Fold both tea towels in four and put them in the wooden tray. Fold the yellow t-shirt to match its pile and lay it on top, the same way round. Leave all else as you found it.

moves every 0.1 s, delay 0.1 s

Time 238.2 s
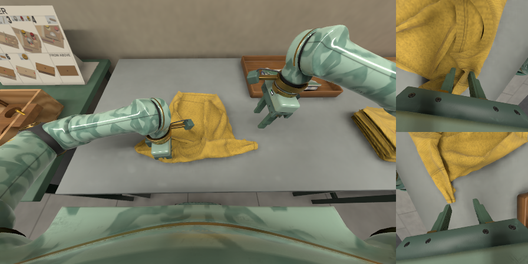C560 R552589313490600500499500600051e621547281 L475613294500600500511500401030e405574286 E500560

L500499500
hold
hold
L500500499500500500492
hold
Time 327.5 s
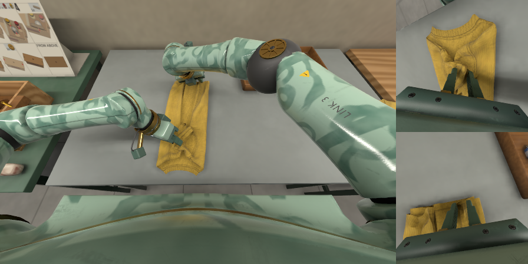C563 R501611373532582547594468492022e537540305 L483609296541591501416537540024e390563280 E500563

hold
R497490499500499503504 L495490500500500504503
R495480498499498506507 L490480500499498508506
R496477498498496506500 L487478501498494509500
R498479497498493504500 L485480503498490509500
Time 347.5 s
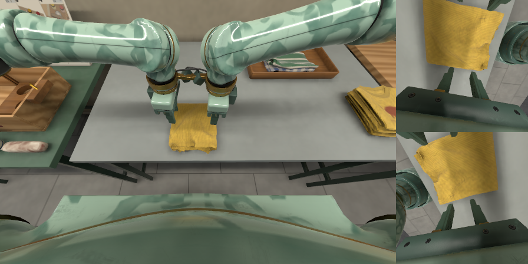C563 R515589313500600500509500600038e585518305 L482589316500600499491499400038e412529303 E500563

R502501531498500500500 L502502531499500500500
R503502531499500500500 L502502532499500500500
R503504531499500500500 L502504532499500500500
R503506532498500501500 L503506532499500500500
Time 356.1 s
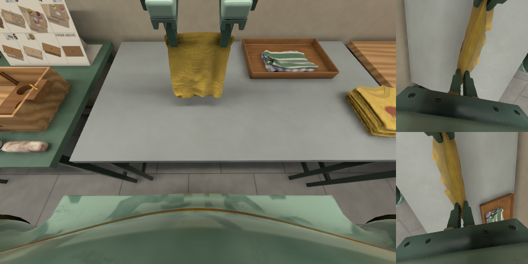C563 R518549342500596529500471596007e585500299 L486548344500596529500529404007e420506301 E500563

R501488520507500500500 L501488521507500500500
R501492513504500500500 L500493513505500500500
R500496507 L500496506
hold
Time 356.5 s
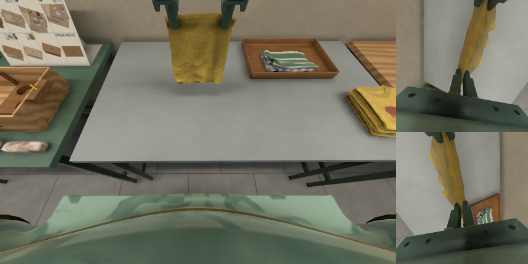C563 R518543351500593538500462593007e583500299 L486543353500592538500538408007e422506302 E500563

R500499499501500500500
hold
R500499499501500500500
hold
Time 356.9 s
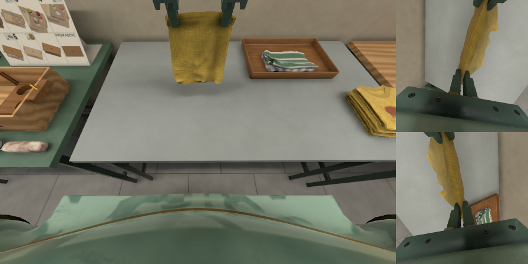C563 R518543352500592538500462592007e583500300 L486542354500592539500539408007e423506302 E500563

hold
hold
hold
hold
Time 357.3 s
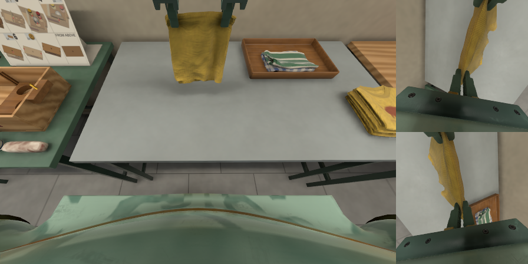C563 R518543352500592539500461592007e583500300 L486542354500592539500539408007e423506302 E500563

hold
hold
hold
hold
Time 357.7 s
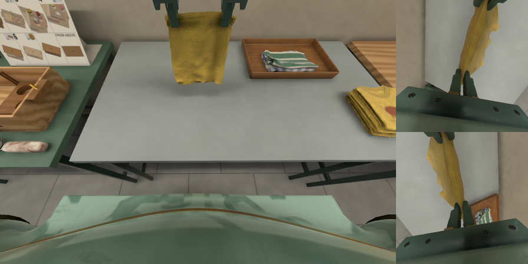C563 R518543352500592539500461592007e583500300 L486542354500592539500539408007e423506302 E500563

hold
hold
hold
hold
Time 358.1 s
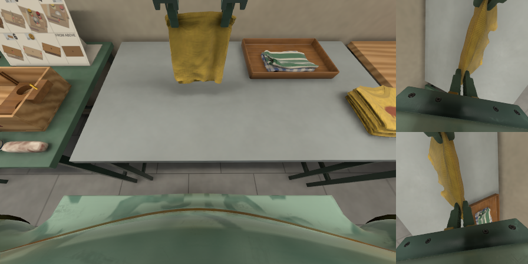C563 R518543352500592539500461592007e583500300 L486542354500592539500539408007e423506302 E500563

hold
hold
B500499500
B500496500
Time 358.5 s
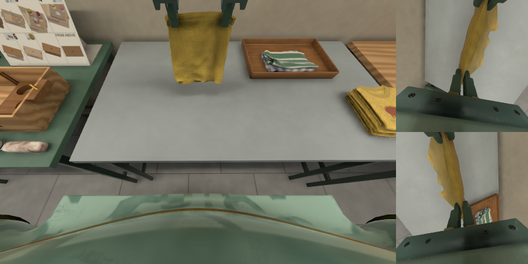C563 R518543352500592539500461592007e583500300 L486542354500592539500539408007e423506302 E500563

B499491500
B498487500
R502499499 B498482500
B498478500
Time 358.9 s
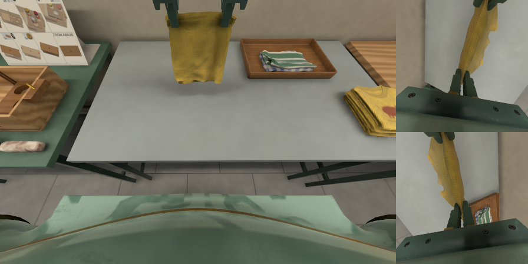C563 R518543352500592539500461592007e585500299 L486542354500592539500539408007e424506302 E500563

B497473500
B496469500
L501499499 B496465500
B496462500
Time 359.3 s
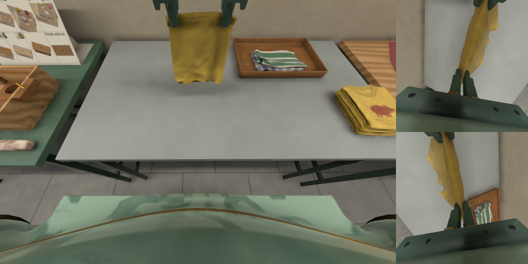C563 R518543352500592539500461592007e584500299 L486543354500592539500539408007e423506302 E500563

B496459500
B495455500
B494452500
B494449500
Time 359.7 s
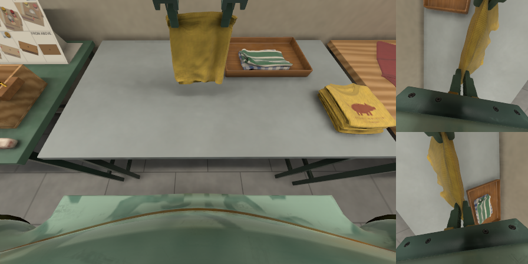C563 R518543352500592539500461592007e586500299 L486543354500592539500539408007e426506301 E500563

B494446500
B494444500
B494442500
B494441500
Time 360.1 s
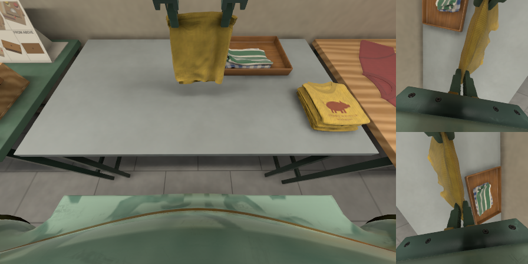C563 R518543352500592539500461592007e587500299 L486543354500592539500539408007e426506301 E500563

B493439500
B493438500
B493438500
B493438500
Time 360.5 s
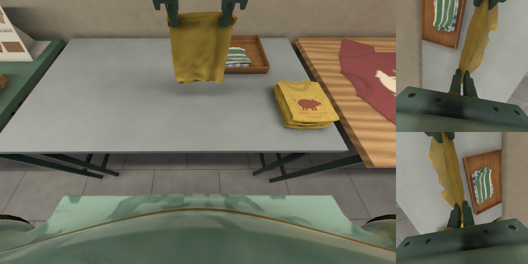C563 R518543352500592539500461592007e583500300 L486543354500592539500539408007e423506302 E500563

B493437500
B494438500
B494439500
B493440500
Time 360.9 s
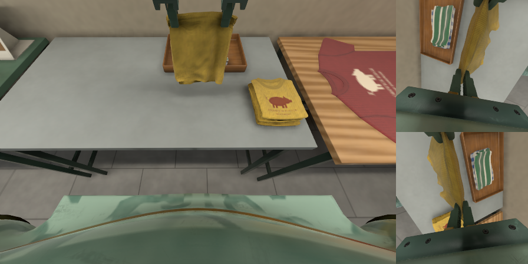C563 R518543352500592539500461592007e583500300 L486542354500592539500539408007e422506302 E500563

B493441500
B494443500
B494444500
B494447500
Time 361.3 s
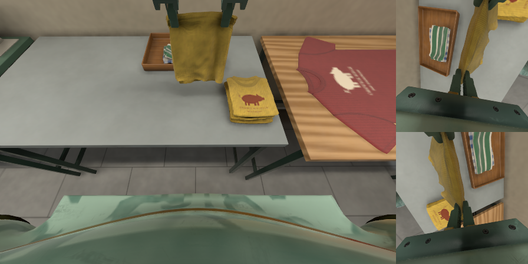C563 R518543352500592539500461592007e583500300 L486542354500592539500539408007e422506302 E500563

B494450500
B495453500
B495455500
B495459500
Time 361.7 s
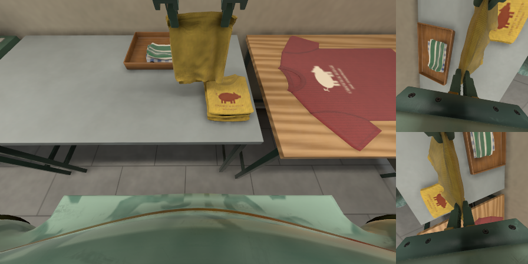C563 R518543352500592539500461592007e586500299 L486542354500592539500539408007e425506302 E500563

B496463500
R499499499 B497467500
B497470500
B497474500
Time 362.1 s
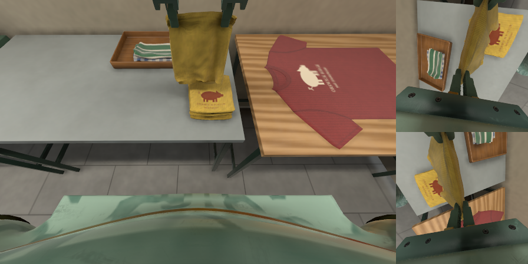C563 R518543352500592539500461592007e585500299 L486543354500592539500539408007e424506302 E500563

B497479500
B498483500
B499488500
B499492500
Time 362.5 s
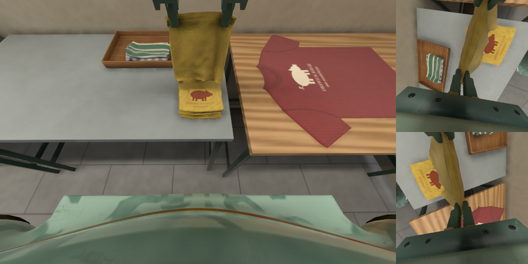C563 R518543352500592539500461592007e583500300 L486542354500592539500539408007e422506302 E500563

hold
hold
hold
hold
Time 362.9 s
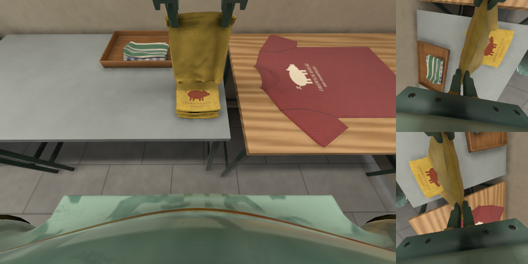C563 R518543352500592539500461592007e583500300 L486542354500592539500539408007e423506302 E500563

hold
hold
hold
hold
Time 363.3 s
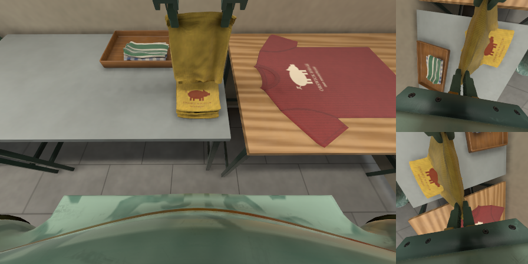C563 R518543352500592539500461592007e583500300 L486543354500592539500539408007e423506302 E500563

hold
hold
hold
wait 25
R500499506 L500499506
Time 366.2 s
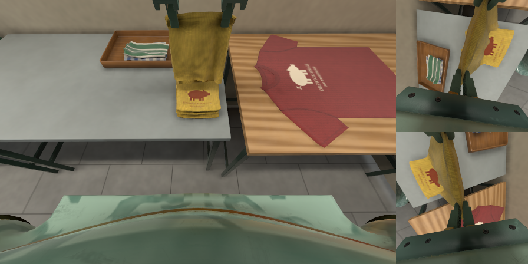C563 R518543352500592539500461592007e583500300 L486543354500592539500539408007e423506302 E500563

R499500513 L499499513
R499501520 L498501520
R499501524 L499501525
R499500526 L499500526
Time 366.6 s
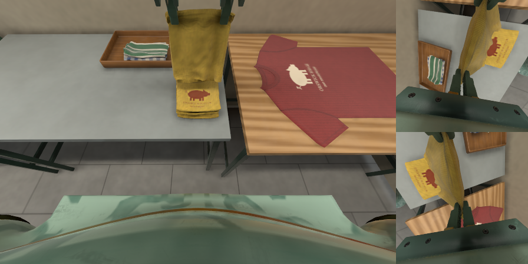C563 R518543359500592538500462592007e579503302 L486543361500592538500538408007e427509304 E500563

R499501525 L499501526
R499501525 L498501525
R499502525 L499502525
R499503525 L499502526502500500500
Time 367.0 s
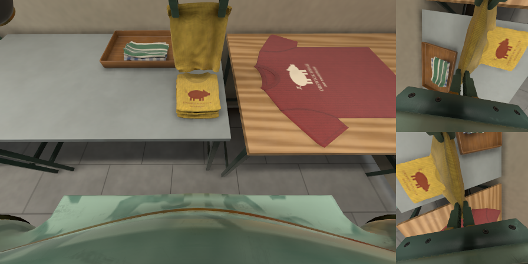C563 R517544369500592538500462592007e574506304 L485544371500593538500538407007e432511305 E500563

R499505525 L499504526
R499508526 L499508526
R500511524 L500511524
R500515513 L500516513
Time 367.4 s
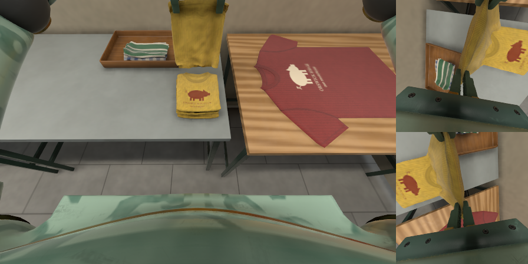C563 R517547380500592538500462592007e564511306 L485546382500592538500538408007e441514307 E500563

R500518500 L500518501
R500516490502500500500 L499516489502500500500
R500512483503500500500 L500512481502500500500
R500507477503500500500 L500508476502500500500
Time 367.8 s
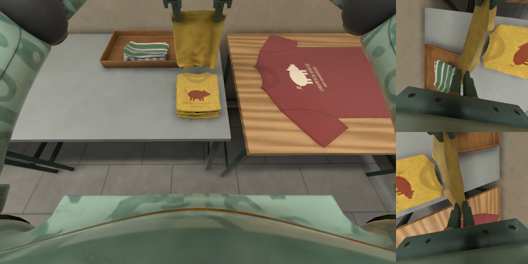C563 R517554382500592539500461592007e565515307 L485554384499592539500539408007e440519307 E500563

R500504473503500500500e524492496 L501505473503500499500
R500504473503500500500 L501504472503500499500
R500505473503500500500 L500504473503500500500
R501506475504500500500 L500506474504500500500e480495495
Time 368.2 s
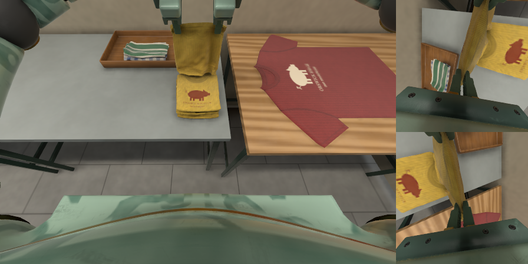C563 R517558370500590544500456590007e578512305 L485557372500590544500544410007e426520306 E500563

R501508476504500500500 L501509475504500500500e482497495
R500510476505500500500 L500510475504500500500
R500510478505500500500 L500510477504500500500
R500508484503500500500 L500508483504500500500
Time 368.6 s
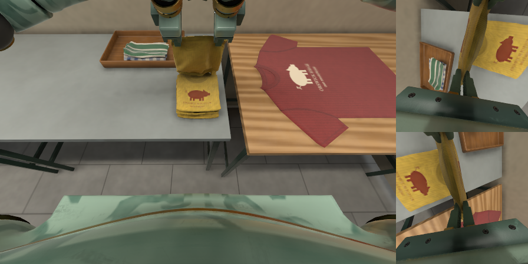C563 R517562359500586550500450586007e585512303 L485561362500587550500550413007e419519304 E500563

R500505490502500500500 L500506489
R500503495 L500503494
hold
hold
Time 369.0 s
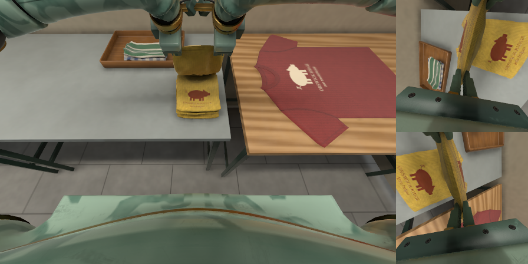C563 R517564356500585553500447585007e586512303 L485564358500585552501552415007e417520304 E500563

hold
R500499499
R500501497501500500500 L500501497502500500500
R500504493504500500500 L500503493504500500500
R500507488506500500500 L500507488506500500500
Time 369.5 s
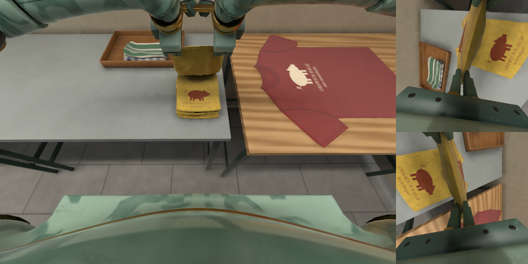C563 R517565355500585553500447585007e586512303 L485564357500584554500554416007e417520303 E500563

R500510484508500500500 L500511484508500500500
R500512482509500500500 L500513482508500500500
R500514483509500499500 L500514482508500500500
R501515484509500499500 L500515483509500500500
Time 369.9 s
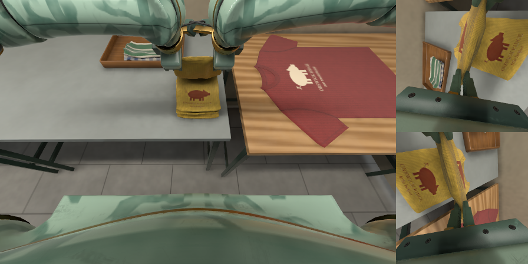C563 R517569349499579562500438579007e588513303 L485569351500579561500561421007e414522303 E500563

R500515484509500500500 L500516484509500501500
R500516485509500500500 L500516485509500501500
R500517485509500499500 L500516485509500500500
R500517486509500499500 L500517485509500500500
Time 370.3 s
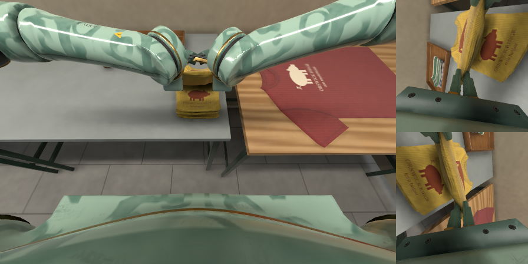C563 R517577341500569573500427569007e586517304 L485576344500569573500573431007e414527304 E500563

R500517487509500500500 L500518486509500500500
R500518487510500500500 L500518487509500500500
R500519488510500500500 L500519488509500500500
R499519489510500500500 L500519489509500500500
